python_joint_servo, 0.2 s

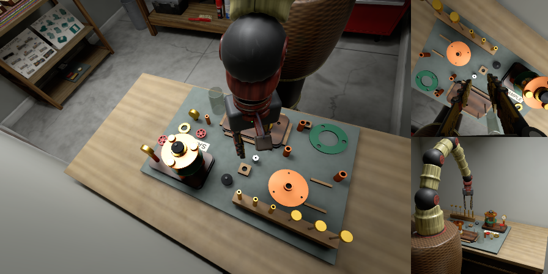R joints -27 28 29 84 0 40 150, 577 276 217, -1 0 -100, 83 -56 -1, 39. Torso joints 414. Base. Camera 753 421 668, -22 -47 -85, -72 67 -19
arm.servo_j([-0.464, 0.485, 0.502, 1.468, 0.005, 0.690, 2.624])
arm.gripper.move(0.039)
torso.move(0.414)
base.move(0.000, 0.000, 0.000)

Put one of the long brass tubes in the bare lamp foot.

arm.servo_j([-0.463, 0.606, 0.445, 1.320, 0.000, 0.766, 2.618])
